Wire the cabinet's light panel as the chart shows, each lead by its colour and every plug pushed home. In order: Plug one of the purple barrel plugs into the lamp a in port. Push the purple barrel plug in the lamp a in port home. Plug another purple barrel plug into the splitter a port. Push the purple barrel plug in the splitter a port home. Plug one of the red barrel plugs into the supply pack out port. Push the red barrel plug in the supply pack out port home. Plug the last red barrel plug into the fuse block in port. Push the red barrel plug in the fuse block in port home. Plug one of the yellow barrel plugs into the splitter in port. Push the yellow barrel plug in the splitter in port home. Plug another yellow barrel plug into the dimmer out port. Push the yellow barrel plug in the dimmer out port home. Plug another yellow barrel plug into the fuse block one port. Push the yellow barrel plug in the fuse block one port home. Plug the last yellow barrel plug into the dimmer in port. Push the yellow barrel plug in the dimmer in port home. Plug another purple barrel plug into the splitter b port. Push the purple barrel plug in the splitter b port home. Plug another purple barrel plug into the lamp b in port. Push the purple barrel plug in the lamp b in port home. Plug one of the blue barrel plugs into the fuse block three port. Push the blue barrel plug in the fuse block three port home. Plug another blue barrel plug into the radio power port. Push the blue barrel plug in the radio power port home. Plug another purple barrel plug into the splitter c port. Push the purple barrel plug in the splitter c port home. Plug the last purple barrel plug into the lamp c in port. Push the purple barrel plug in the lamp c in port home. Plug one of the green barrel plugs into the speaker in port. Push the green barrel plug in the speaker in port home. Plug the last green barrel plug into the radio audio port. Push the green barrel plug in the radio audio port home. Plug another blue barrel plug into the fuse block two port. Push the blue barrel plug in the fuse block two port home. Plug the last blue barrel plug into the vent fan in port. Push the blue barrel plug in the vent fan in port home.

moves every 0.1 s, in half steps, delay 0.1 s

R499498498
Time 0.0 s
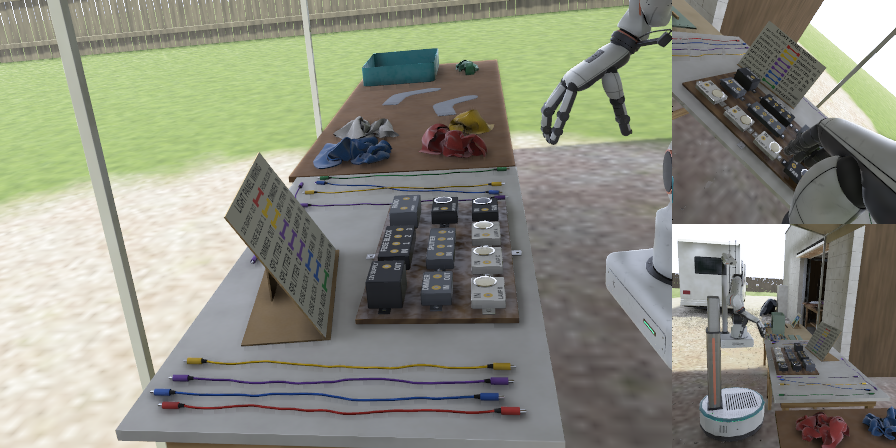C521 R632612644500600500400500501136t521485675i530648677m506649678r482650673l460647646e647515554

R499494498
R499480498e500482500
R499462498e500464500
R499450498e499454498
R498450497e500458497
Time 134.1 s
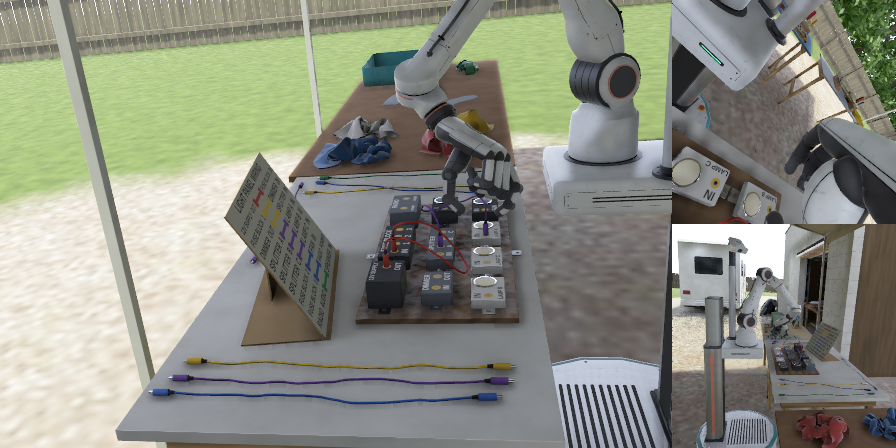C521 R560631586487595471592501461036t522527664i521606665m509562606r486557594l470555585e610501639

R504500519502504496500t502506491i502495491
R507502540505508494500t502512491i502489491
R511506566507516490500t502511493i502489494
R515508588511520485500t501508498i501490499
R519510600512524479500i501494500
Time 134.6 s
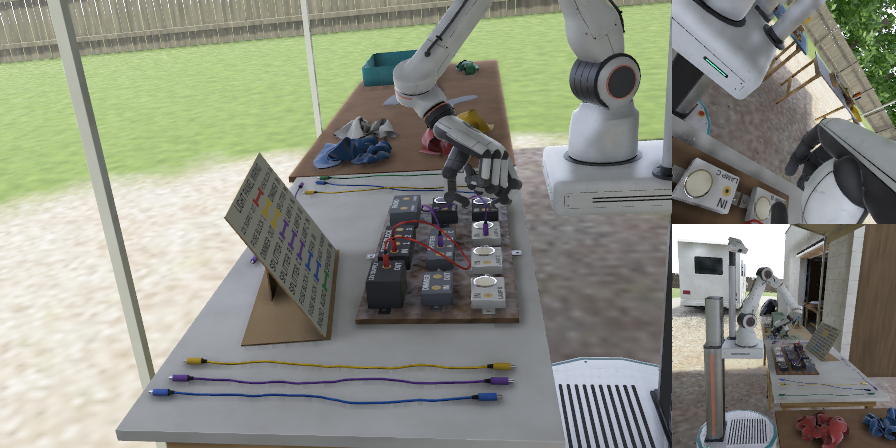C521 R561632595490596475589498455021t524537655i524596657m509562606r486557594l470555585e610501641

R518512606512528479500i501496500
R519514607512528479500t500503500
R518512606513528478500
R517512604513530478500t500498499i500498499
R518512603512530479500t500501499i500496498m500500498r500500499l500500499
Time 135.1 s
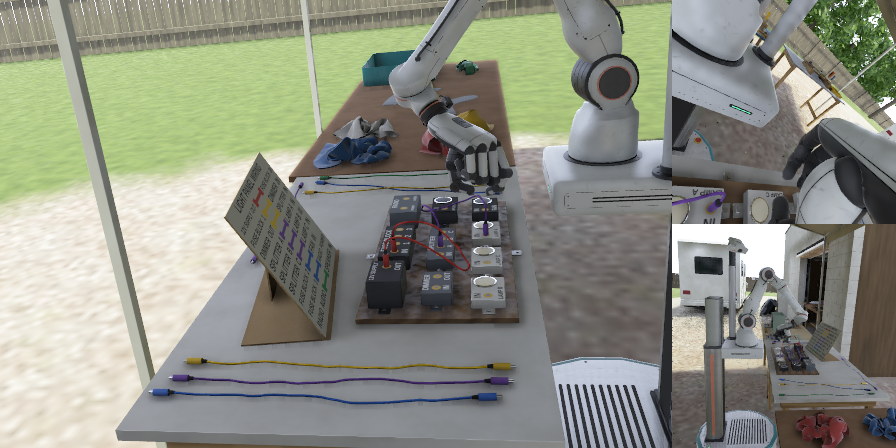C521 R567635623505599485573486434012t524542655i525590657m509562605r486557594l470555585e607502650

R519512605509530479500t500501500i499499500m500499500r499500500l501500500
R518512606509530479500t500502500i500499500m500499500r500500499l501500500
R518514606510530480500i500502501m500500501r500500501l500500501
R519514607509532481500t500501500i500501500
R520512609509532481500
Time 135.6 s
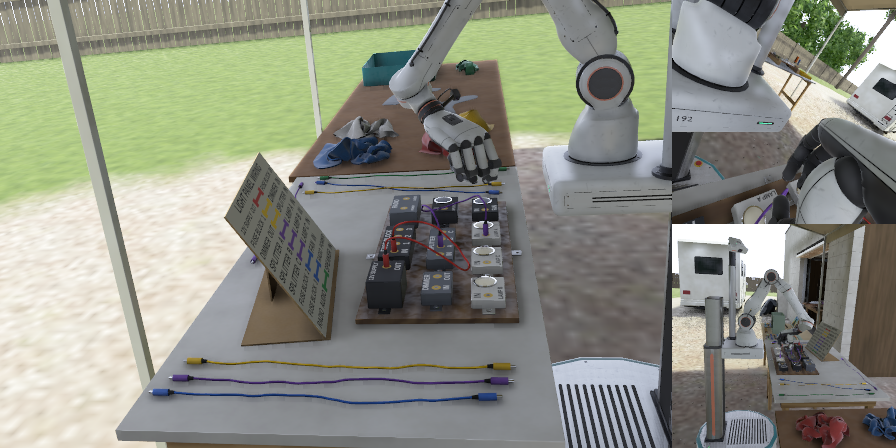C521 R572638648519597487550479416010t524543654i525589657m509561605r486557593l470555584e602505664

R520512612509530481500
R519514607508526484500
R520514609508524484500
R520514612509524486500
R520512609511522487500
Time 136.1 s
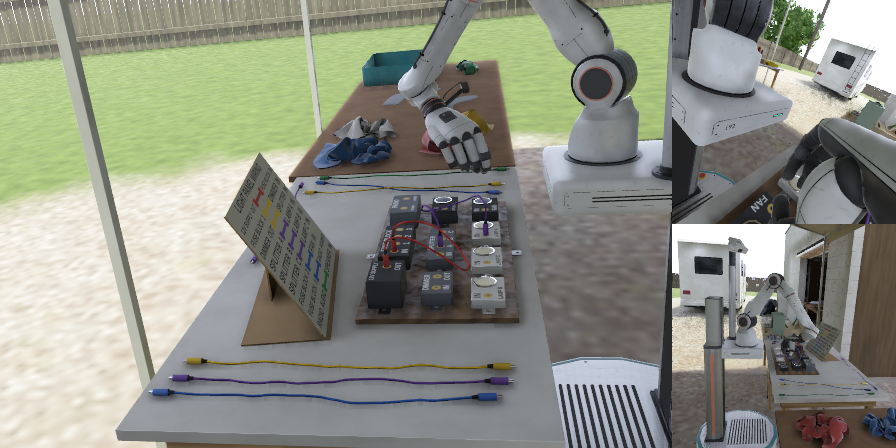C521 R578641681532593483518477404010t524544654i525589657m509562605r486557594l469555585e600512682

R521512611512520486500
R520514609513518488500
R519514605512514489500
R521512606515514489500
R519512607515512489500
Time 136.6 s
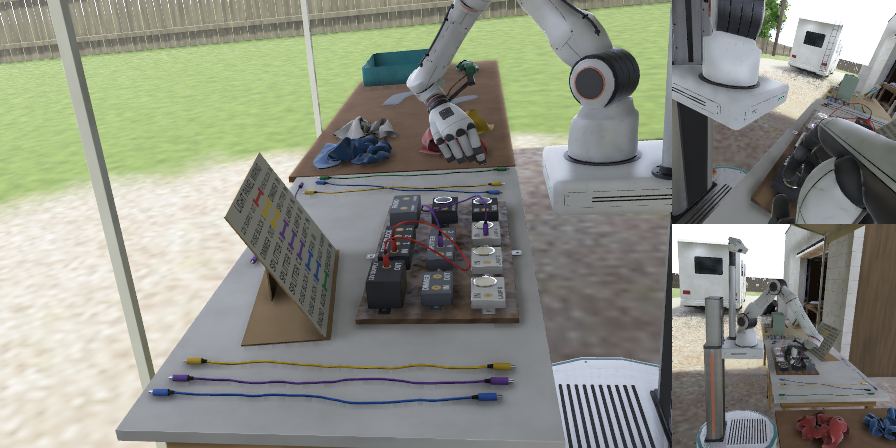C521 R584645710540590483496483401010t524544654i525590657m509562605r486557594l469555585e602521699

R519512607515512489500
R518518603516510491500
R518522596516508491500
R514532577513504491500
R510542555510502493500
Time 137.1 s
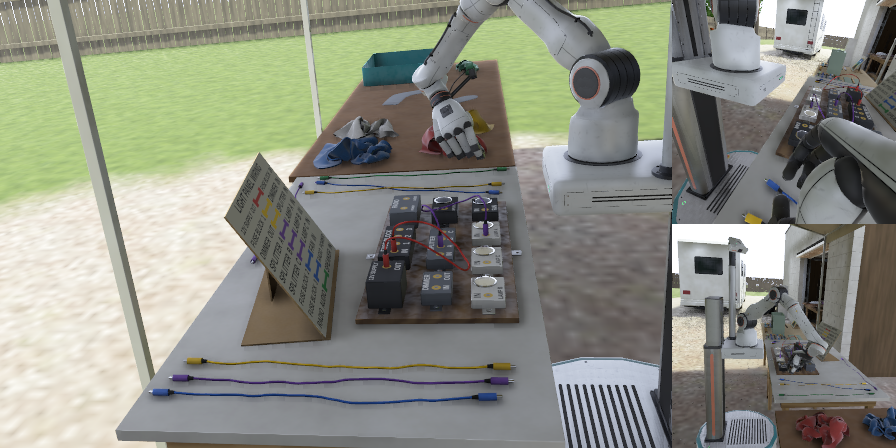C521 R590649739546588487483495402010t524544654i525590657m509562605r486557594l469555585e604533712

R505540531
R502530513
R500514503
hold
R499498498
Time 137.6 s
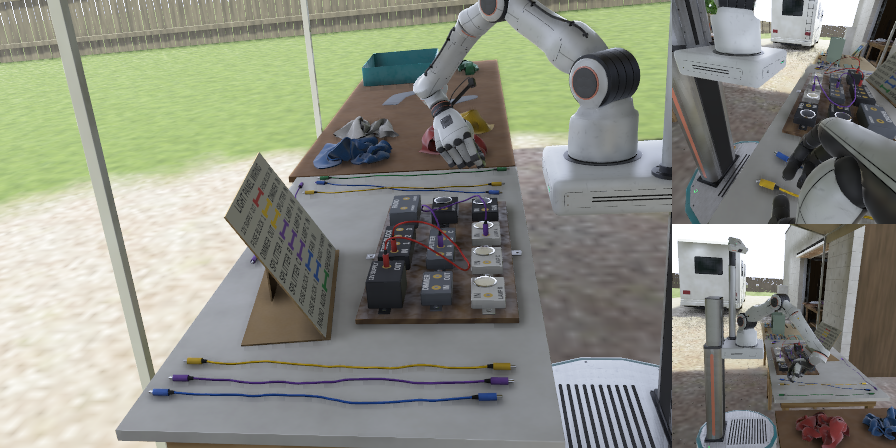C521 R592658748549586489481499402010t524544654i525590657m509562605r486557594l469555585e603542718

hold
hold
hold
R499498496
R501498494
hold
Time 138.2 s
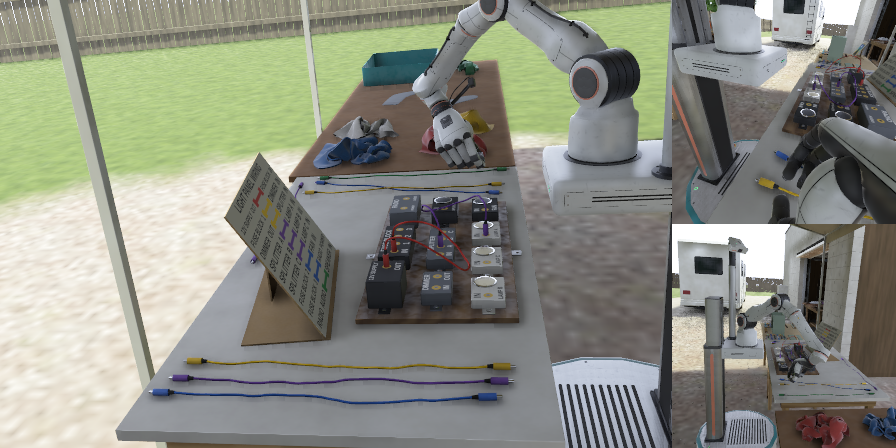C521 R591658748549587490482499402010t524544654i525590657m509562605r486557594l469555585e603542717

hold
hold
R509512489
R518528477500502500500
R522534472
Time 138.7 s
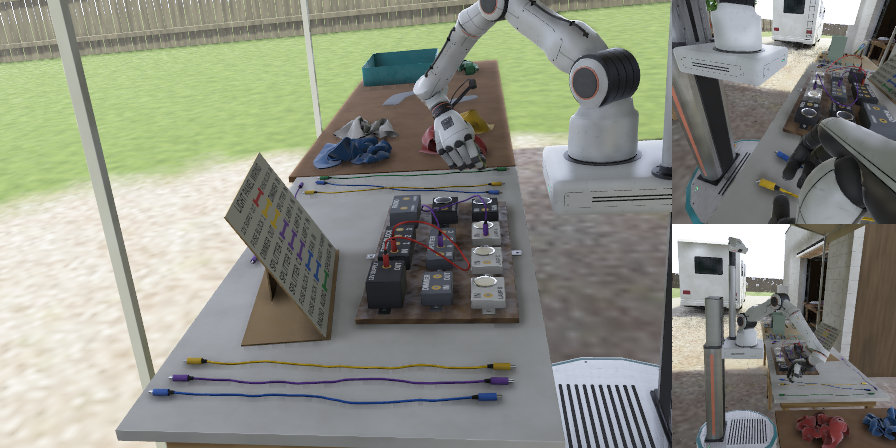C521 R592660746549587490482499402010t524544654i525590657m509562605r486557594l469555585e603541717

R522532472501502502500
R520532473501502502500
R520530476501502502500
R511522485
R504514492
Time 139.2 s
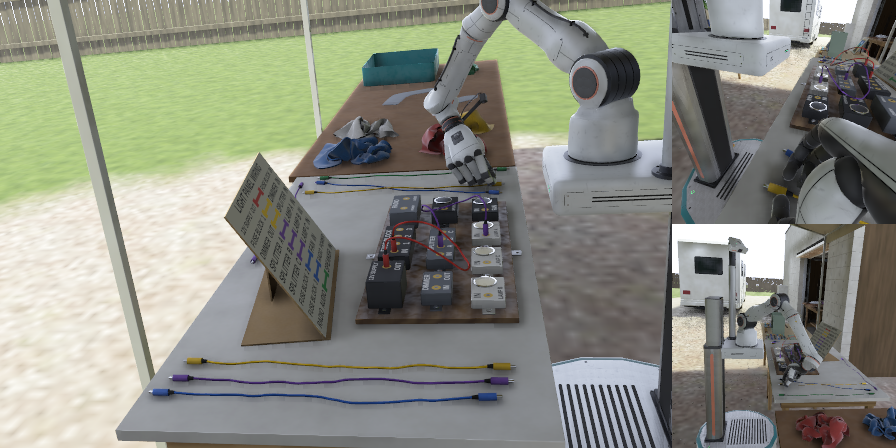C521 R598669739549587490480500402010t524544654i525590657m509562605r486557594l470555585e604541718

R501510494
R502510496
hold
hold
Rt500502500i500498500
Rt500504500i500495500
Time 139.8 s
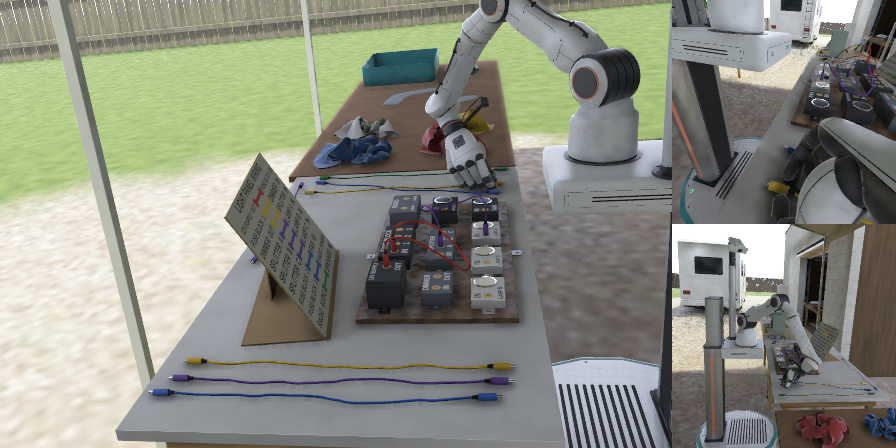C521 R598672739548587490480500402010t524544654i525589656m509562605r486557594l470555585e603542718

hold
Rt500503501i501496501
Rt500503501i501496501
Ri500495500
R500502497t499503500i500495500
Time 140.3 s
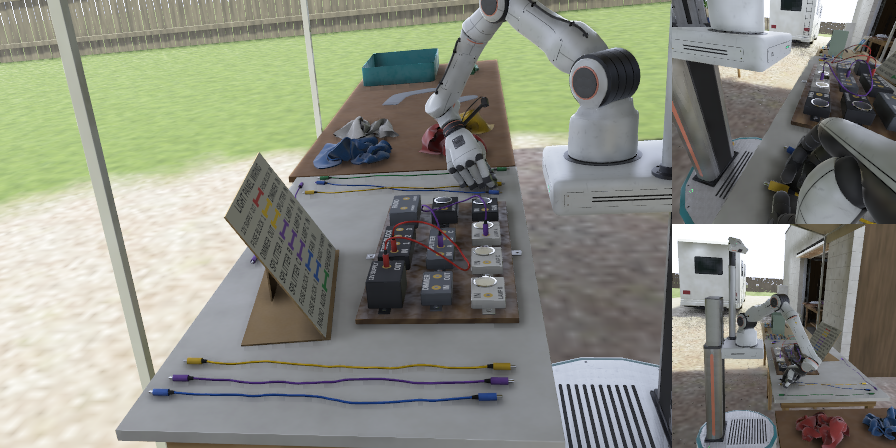C521 R598672739548587490480500402002t525548655i526583657m509561605r486557594l470555585e603542718

Rt499504500i500495500
Ri501495500
Rt499499500i500499500
Rt500503498i501496498m500500499r500500498l501500498
Rt500507496i501493495m500500495r500500496l501501496
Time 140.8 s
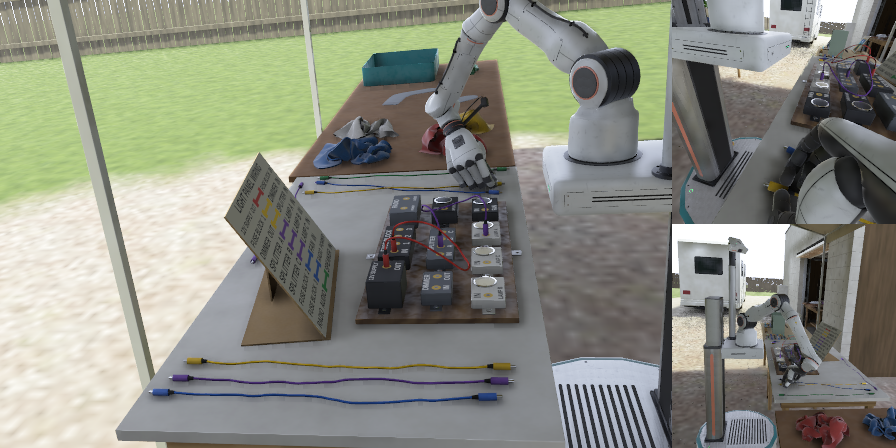C521 R598672739548587490480500402000t525550655i526579657m509561605r486557594l470555585e603542718

Rt500510496i501491495r500500496
Rm500500495r500500496l501501496
Rt501510496i502491496m500500496r500500496l501501496
Rm500500496r500500496
Rm500500496r500501496l500501497
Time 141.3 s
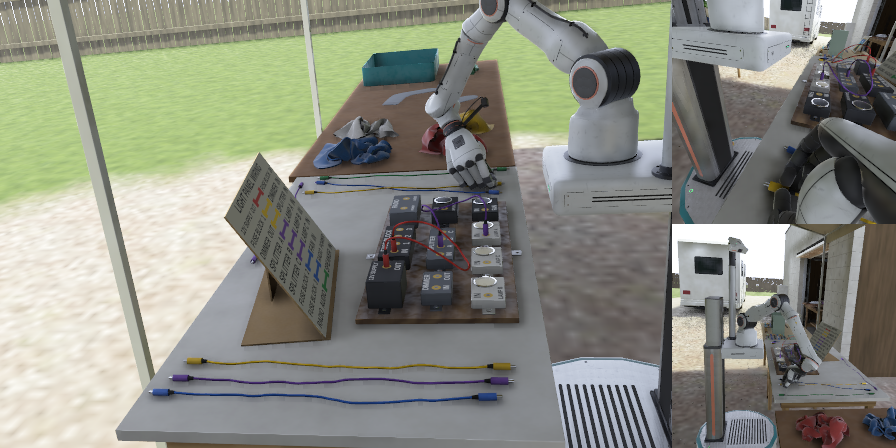C521 R598672739548587490480500402000t525552654i526578656m509562599r486557588l470557579e603543718

R500496497t500510496m500500496r500501496l500501497
R500492497m500500496r500501496l500501497
R502486499t501508496i501492496m500500496r500501496l500501497
R502480499t501505498i500495498m500501496r499501497l500501497
R497476500t501504498i500496498r499501497
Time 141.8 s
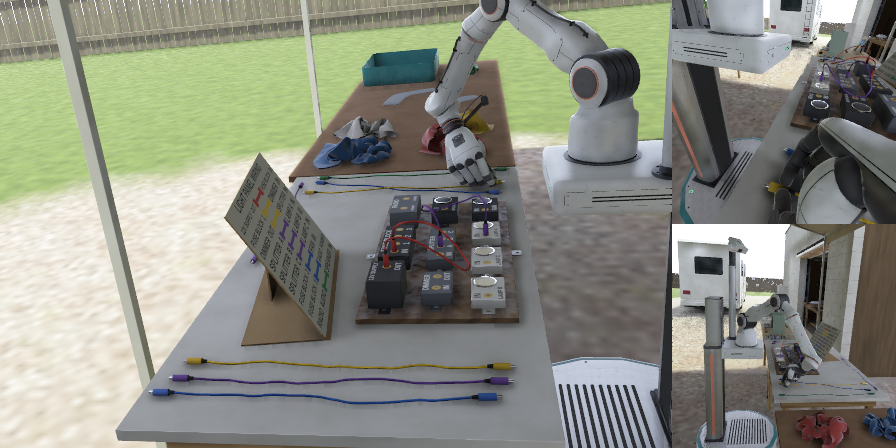C521 R598670739548587490480500402000t525552654i527577656m509562592r486558582l470559574e603542718

R494472499m500502498r499502498
R493472500
R493476500r500502499
R494486499
hold
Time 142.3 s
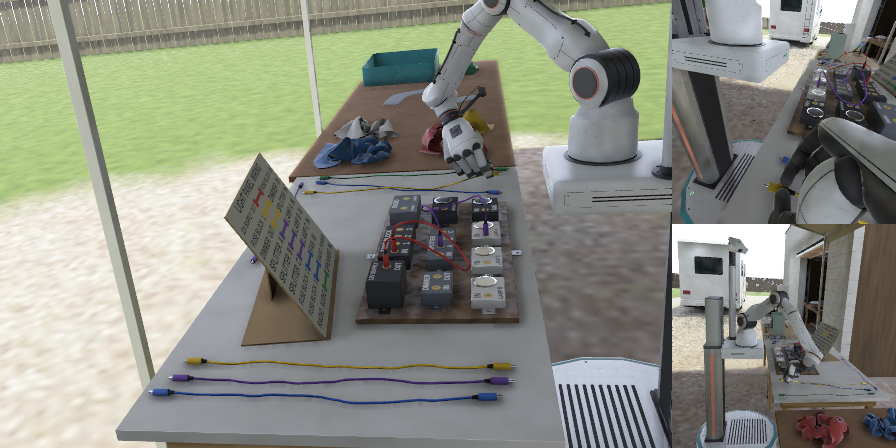C521 R596664739548587490480500402000t525551654i526578656m509564589r486560579l469559572e604538716

hold
hold
R495494489501506502500
R483488477505512504500
R472478461510520507500
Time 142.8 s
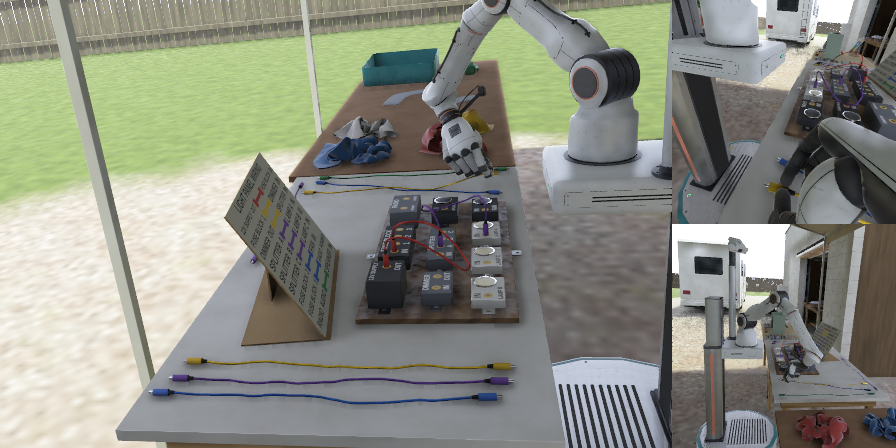C521 R595663738547587489477500403000t525551654i526578656m509564589r486561579l469559572e604537716

R461470447513526511500t501505498
R454464440515530514500
R450464435516532515500t501506497i501495497
R449462433516532515500t501507497i501494497
R447462430516530515500t501508496i501493496
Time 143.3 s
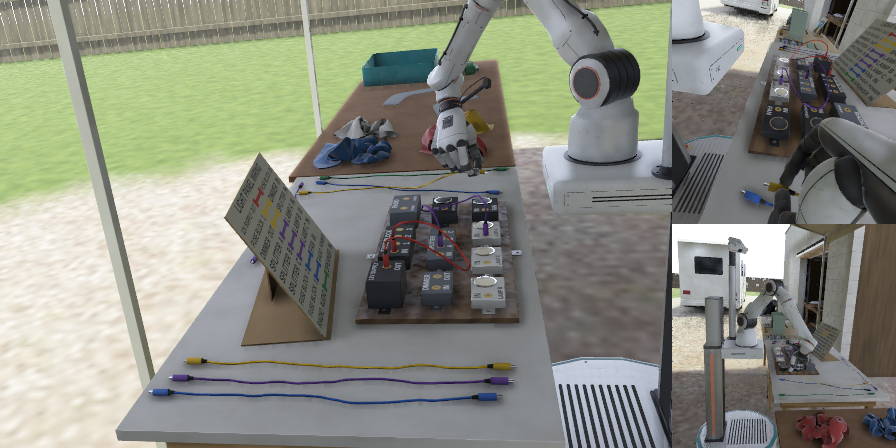C521 R583656725538592491455509411000t525551654i526578656m509564589r486561579l469559572e608521703

R447462430518528514500t502509496i502492496
R448462432519528516500t502510496i502491496
R448460429517526517500
R448460429519522519500t501511495i501490495
R444460427519520519500t501511495
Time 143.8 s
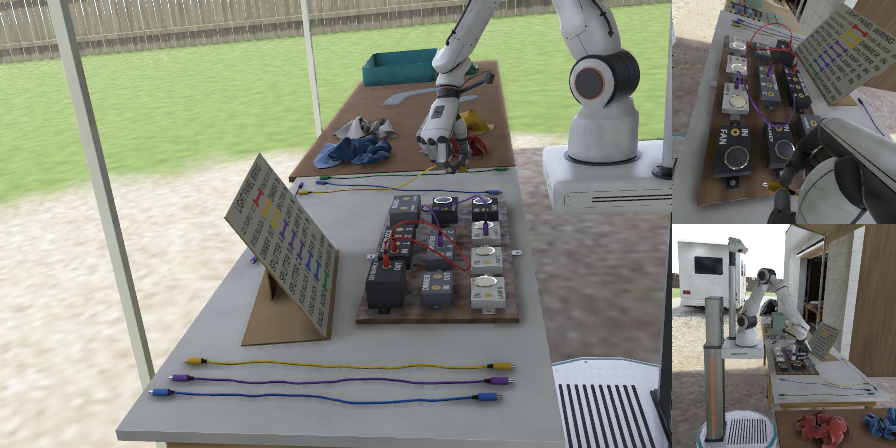C521 R568647707525597500432517428000t525552654i527577657m509564589r486561579l469559572e616504681

R447462427517518520500
R447462427518516521500
R448462429517514523500
R448462429514512522500
R448462429512512523500
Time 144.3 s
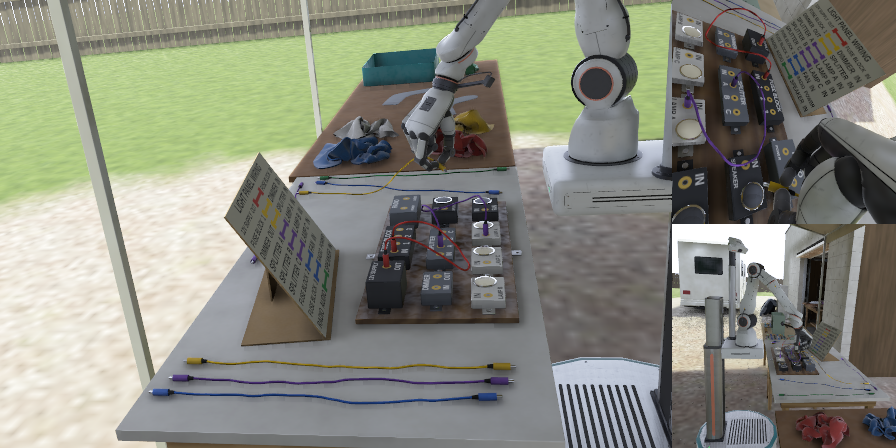C521 R551636687508598517418516445000t525552654i526577657m509564589r486561579l469559572e629496659

R449464431512510523500
R452464434509510523500
R455466439508510521500
R461470447510510520500
R466472453509510519500
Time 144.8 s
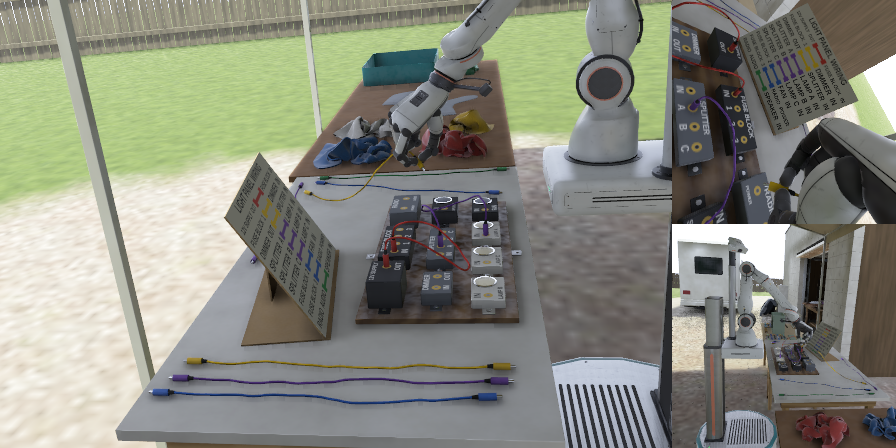C521 R536628670493596528411506456000t525552654i526577657m509564589r486561579l469559572e642495650

R472472461509508516500
R471472464510508517500
R471472464509508516500
R473474460508510514500
R478476457507508512500
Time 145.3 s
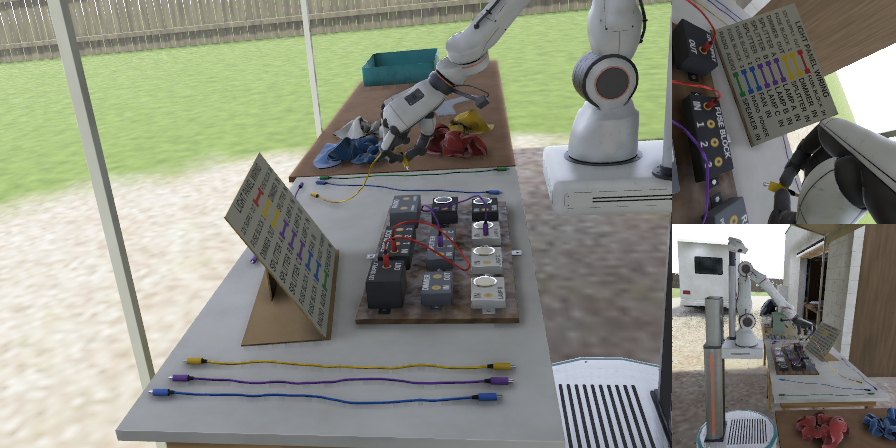C521 R528622661482591538407497464000t525552654i526577657m509564589r486561579l469559572e646495650

R488488449505506511500
R494498440504506509500
R503510429505504506500
R512518425505504504500
R523530423506504501500
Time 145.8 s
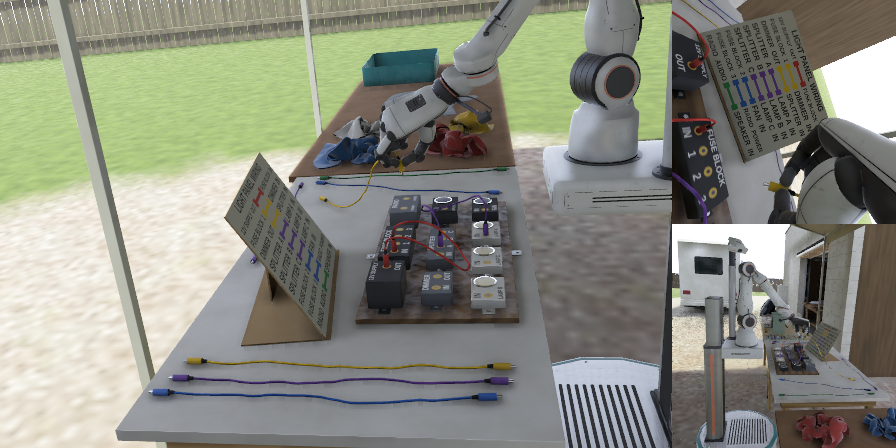C521 R525621647478587544405492470000t525552654i526577657m509564589r486561579l469559572e643495650

R533540426506504498500
R543548434506502495500
R549552442511502495500
R549554452512504493500
R543556457512504493500
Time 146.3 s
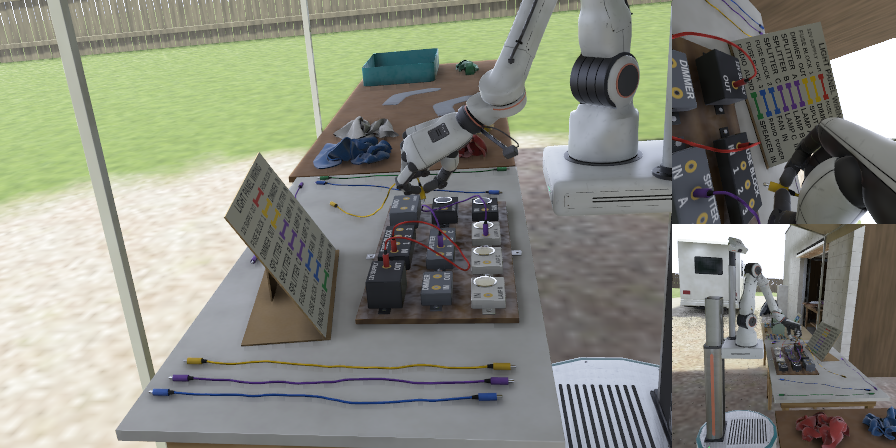C521 R536633628482583553404496473000t525552654i526577657m509564589r486561579l469559572e631495643

R531556465509502496500
R522558472508502497500
R509552479
R503548480
R500538480
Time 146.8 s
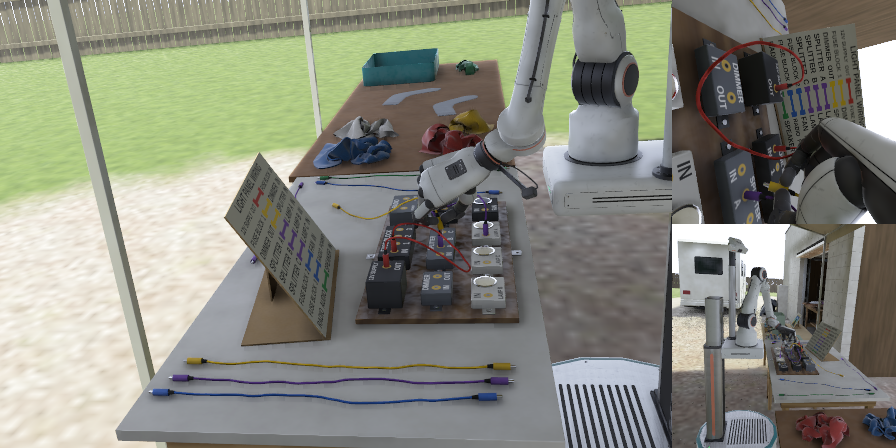C521 R542646620485579560403500476000t525552654i526577657m509564589r486561579l469559572e618501627

R499528478
R497518482
R499510488t501510496i502491495
Rt500507497i501494497
Rt500505498i501495498
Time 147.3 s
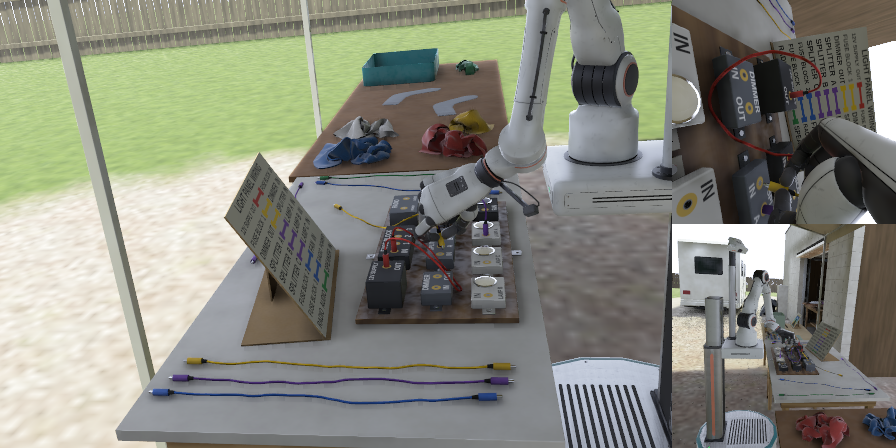C521 R542654615485579560403501476000t525552654i526577657m509564589r486561579l469559572e612506619

hold
R501500502
hold
R498502501
R497506502
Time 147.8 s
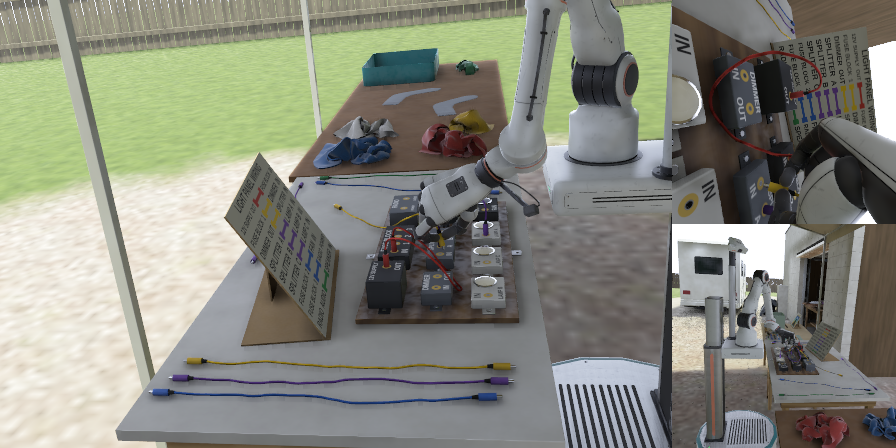C521 R542654614485579559403501475000t525551655i526577657m509564589r486561579l469559572e612506619

R495510506
R494508509
R493508508
R495510506
R497508502504500502500
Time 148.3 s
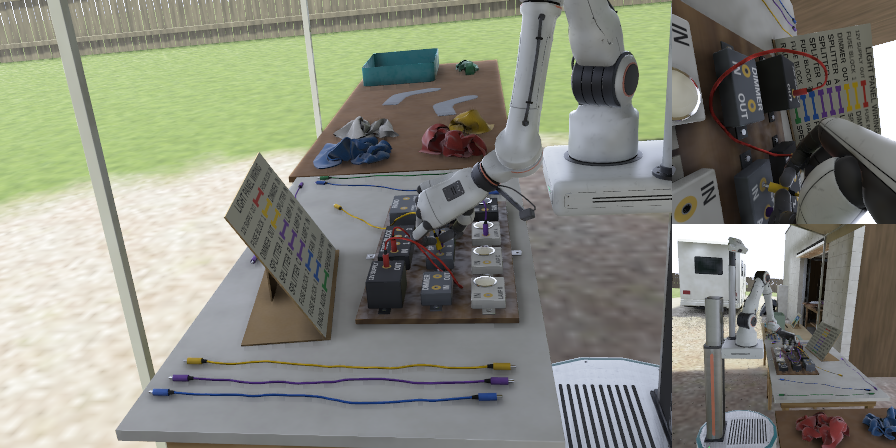C521 R540656616485579559403501475000t525551655i526577657m509564589r486561579l469559572e609507618

R500502497516500505500t501507498i501494497
R506500491525500507500t501508497i501493496
R508500487528500507500t501509496i501491495
R508502487530498508500t502510496i502490495
R506502488530498508500t502511495i502489494
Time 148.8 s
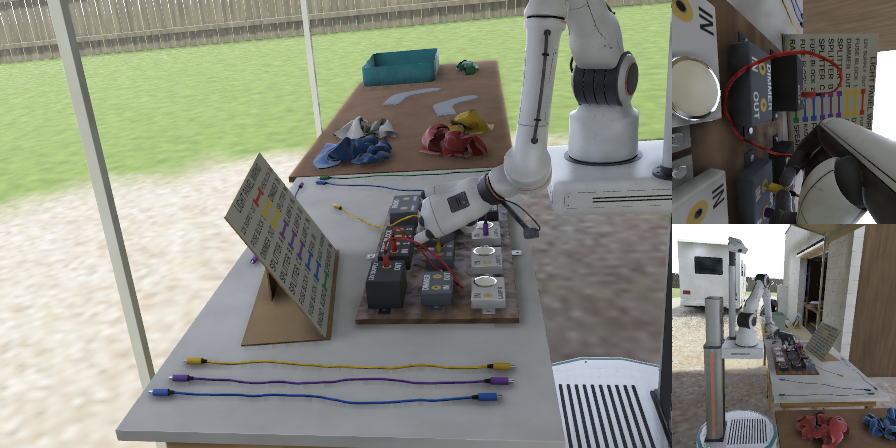C521 R540656615482569571403500476000t524552655i526578657m509564589r486561579l469559572e607512609

R507504490525500507500
R505504494515500504500t502512495
R503504500
hold
R501502502500500500500
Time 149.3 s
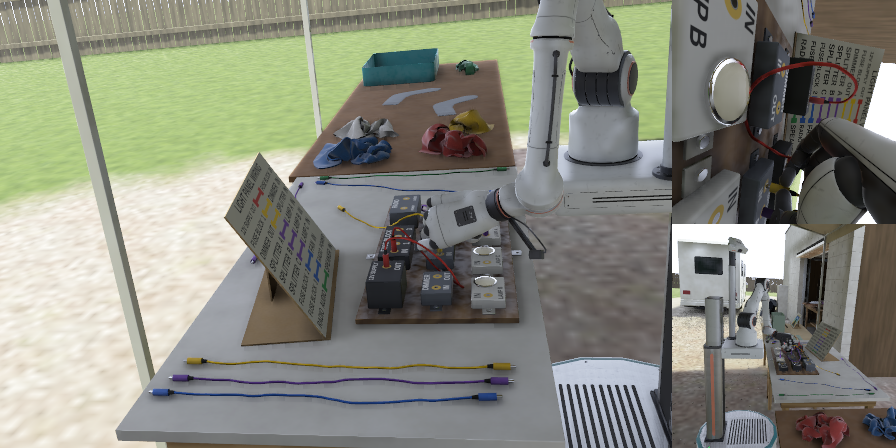C521 R541656613479554581403500475000t523552655i526578657m509564589r486561579l469559572e606520600

hold
hold
hold
R506504501
R506506501
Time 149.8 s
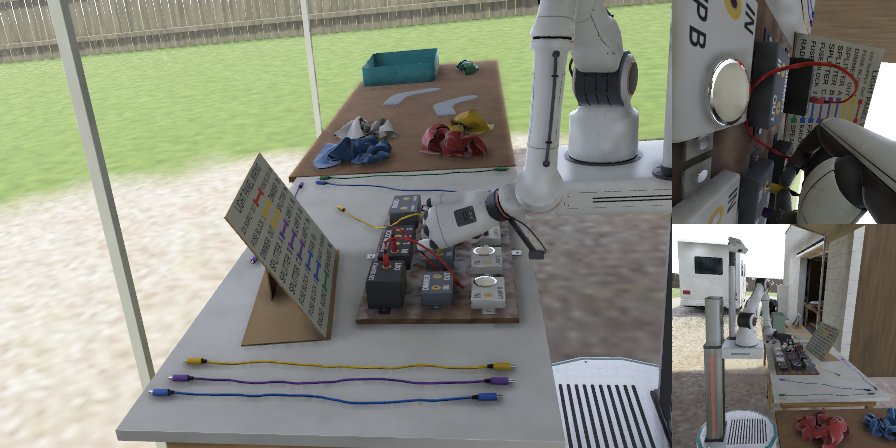C521 R541656613479554581403500475000t523552655i526578657m509564589r486561579l469559572e605520600

R506508501
R504508502
hold
R502506503
hold
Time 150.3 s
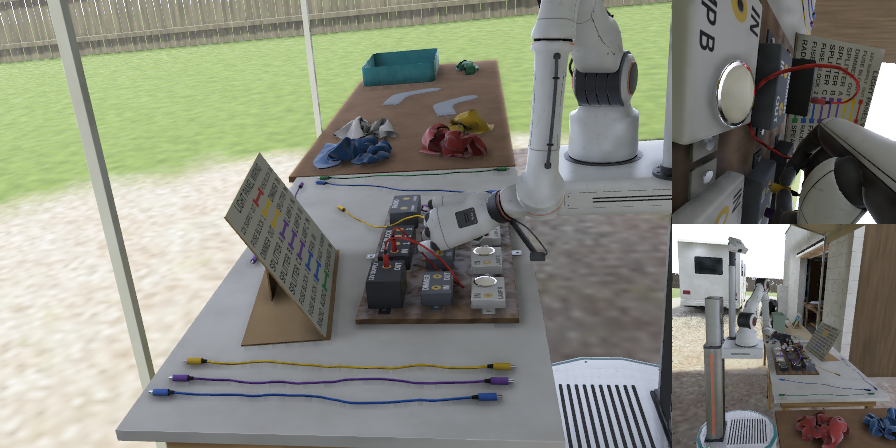C521 R541657613479554581403500475000t522553655i526578658m509564589r486561579l469559572e605520599

hold
R504502502t504513494i503486492
Rt504515492i503483490m500500501
R502502503t503511494i502489493m500500503r500499502l501499502
R502502503t502501498i498498496m500497510r500497509l501497508
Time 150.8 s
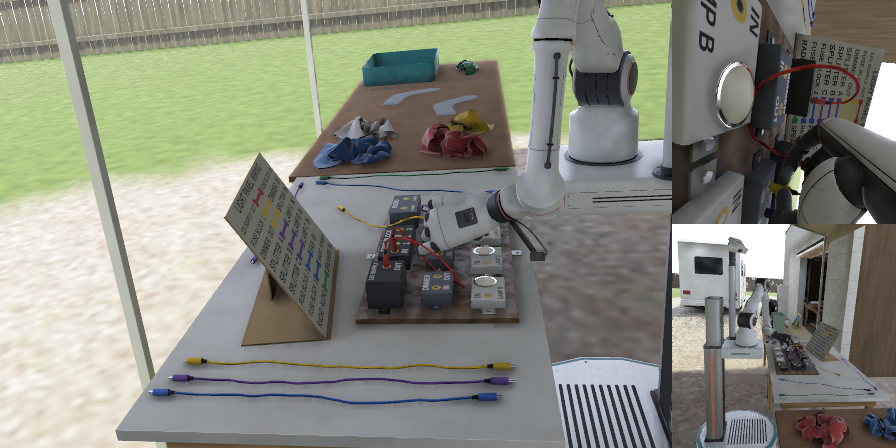C521 R541657613479554581403500475000t523553655i533578658m509564589r486561579l469559572e605520599

Rt502495500i492506498m500499510r500497512l500498508
Rt503494500i498508499m500500509r500499507l500498505
Ri498508501m500500504r500500503l500500502
Ri498504501m500500503r500500503l501500502
Ri499501500m499500503
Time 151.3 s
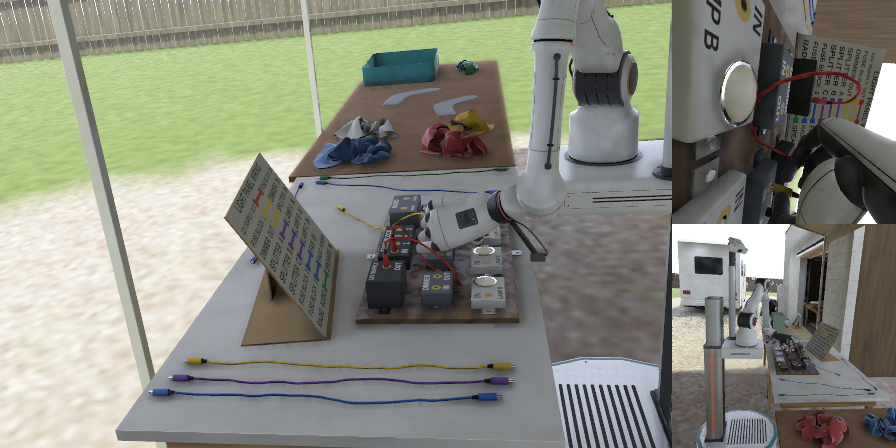C521 R541657613479554581403500475005t525547654i525586657m509562602r486558590l469556580e605521599

Rt499500500m499500503r500500503l500500502
R499496508i500499500l500500502
R496492515t500504500i501497500m500500502l501499502
R497494512t500505500i500495500l501499502
Ri500495500
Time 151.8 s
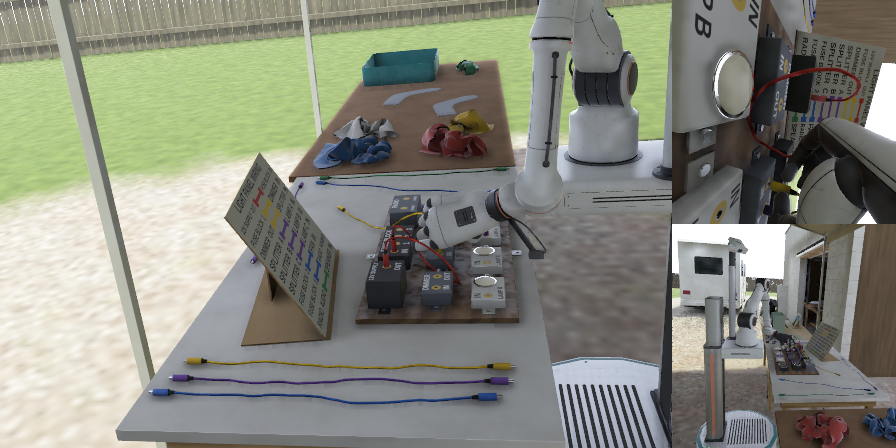C521 R541657615479554581403501475003t524549654i526585657m509562605r486558594l470556584e605520600

Rt500503500i500495500
R501498502t500498500i501494500
Rt501501499i501496498
Rt501509495i502490494m500500497r500500497l500501497
Rt502517492i503485491m500500495r500500496l501500496
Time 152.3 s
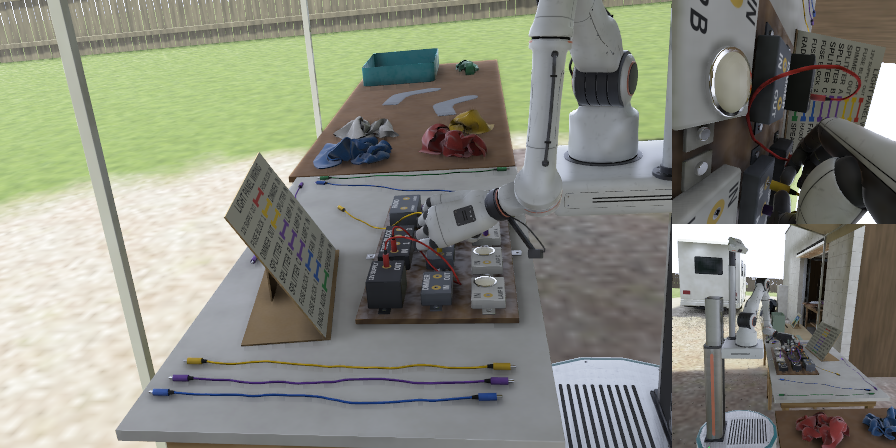C521 R541656615479554581403500475000t525550655i526580657m509562605r486557594l470555585e605520600

Rt502518492i503483491r500500496l501501496
Ri503484491m500500495r500500496l501501496
Rm500500496r500500496l501501496
Rt502517492i503484491m500500496r500500496
Rm500500496r500501496l500501497
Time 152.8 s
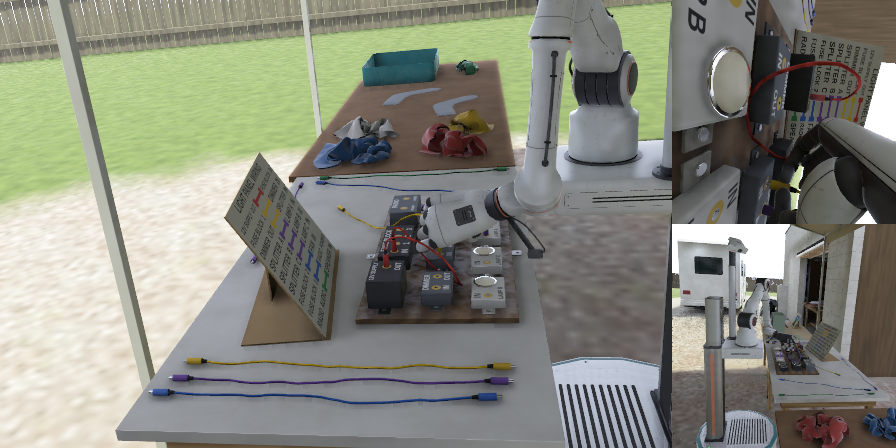C521 R540656615479554581403500475000t525553654i529579656m509562597r486557587l470557578e605520600

Ri499483490m500500496r499501496l500501497
Ri495483490m500500496r499501496l500501497
R508502504t502517491m500500496r499501496l500501497
R511502505
R515506507i490485492m500501497r500502498l500501498
